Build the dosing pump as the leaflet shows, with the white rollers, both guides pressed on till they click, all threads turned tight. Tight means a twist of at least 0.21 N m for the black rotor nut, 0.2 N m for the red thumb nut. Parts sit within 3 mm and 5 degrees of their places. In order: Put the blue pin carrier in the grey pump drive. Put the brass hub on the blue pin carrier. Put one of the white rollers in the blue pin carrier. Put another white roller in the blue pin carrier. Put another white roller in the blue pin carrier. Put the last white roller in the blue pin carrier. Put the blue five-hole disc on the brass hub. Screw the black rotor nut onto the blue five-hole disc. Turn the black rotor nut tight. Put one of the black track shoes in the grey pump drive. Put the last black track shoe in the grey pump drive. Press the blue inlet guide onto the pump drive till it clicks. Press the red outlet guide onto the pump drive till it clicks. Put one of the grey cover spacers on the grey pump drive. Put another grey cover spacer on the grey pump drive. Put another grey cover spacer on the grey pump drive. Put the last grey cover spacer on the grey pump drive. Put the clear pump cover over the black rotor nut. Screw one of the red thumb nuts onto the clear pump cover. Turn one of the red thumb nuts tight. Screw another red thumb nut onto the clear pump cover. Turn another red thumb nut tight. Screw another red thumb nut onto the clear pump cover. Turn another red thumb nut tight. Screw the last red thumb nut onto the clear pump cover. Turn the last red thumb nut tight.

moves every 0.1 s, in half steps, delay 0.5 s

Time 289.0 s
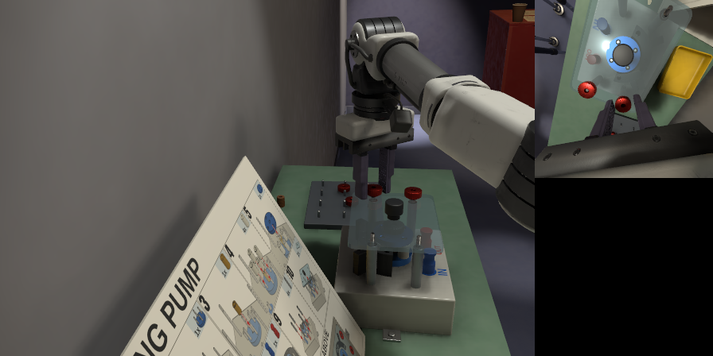C524 R536592438500600499410500456033e561549353

R500500500500386500500
R500500500500386500500
R500500500500388500500
R500500500500388500500
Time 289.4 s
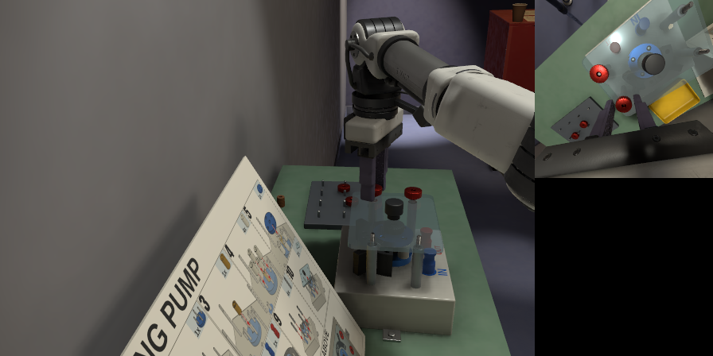C524 R536592438500600500454500411033e562545352

R500500500500386500500e504490501
R500500500498386501500
R500500500498388501500e498506499
R500498500501388502500e500502500
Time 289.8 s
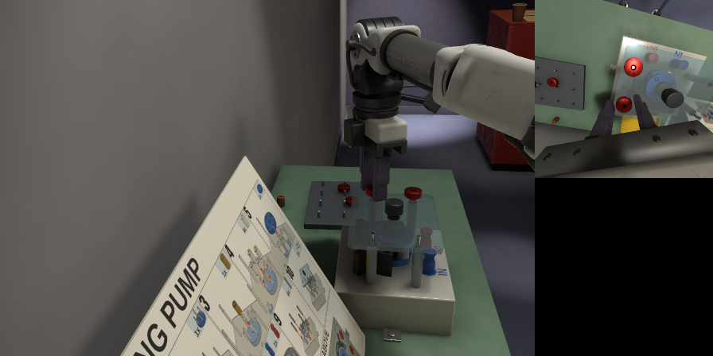C524 R536592438500600500536500407033e564537352

R500500500501386502500e499504498
R500500500500386500500e500500500
R500500500500388500500e498508499
R500500500498388501500e498504501
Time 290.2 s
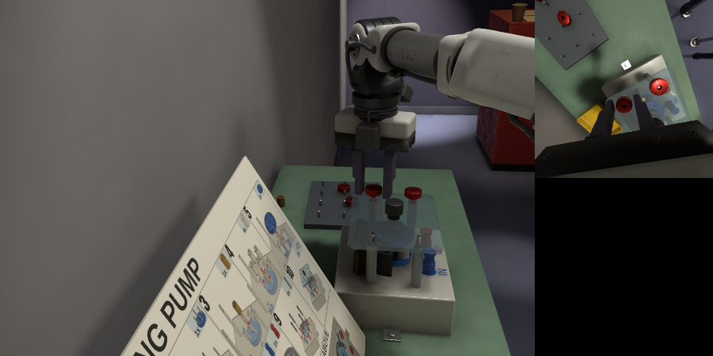C524 R536592438500600499593499464033e566532353

R500500500498386501500e502494499
R500500500501386502500e500502500
R500500500501388502500
R500500500500388500500e499504498
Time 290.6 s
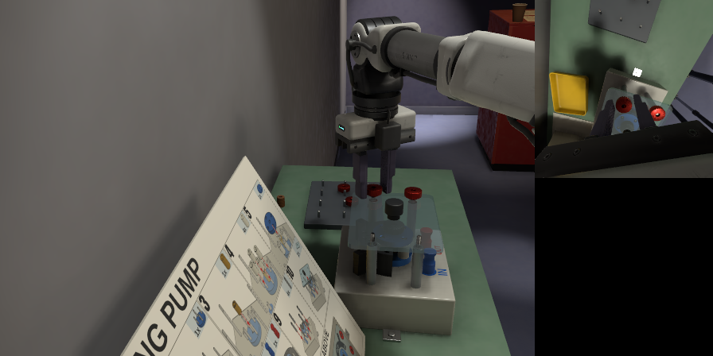C524 R536592439500600500589500545033e566533353

R500500500498386501500e500500500
R500500500500386500500e499502502
R500500500500388500500e500498500
R500500500500388500500e498506499
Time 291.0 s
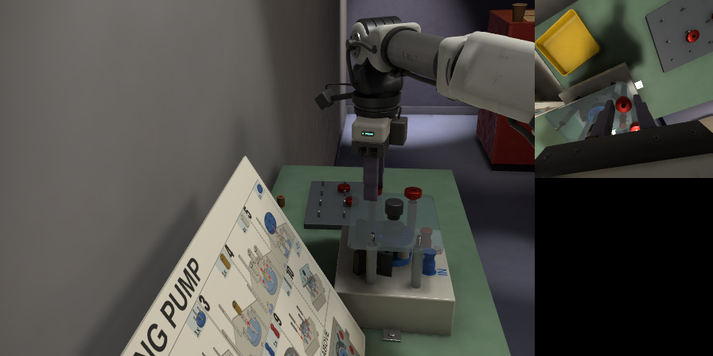C524 R536592439500600500527500596033e566533353

R500502500498386501500e498504501
R500500500498386501500
R500500500498394501500
R502498499500434500500
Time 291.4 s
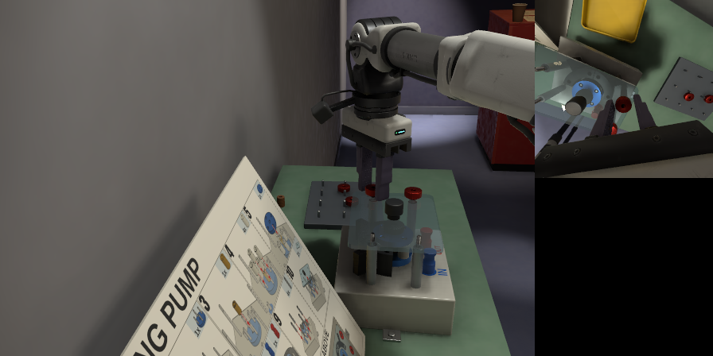C524 R536592439500600500446500584033e566533353

R500500500500476500500
hold
R500500500500500500467
hold
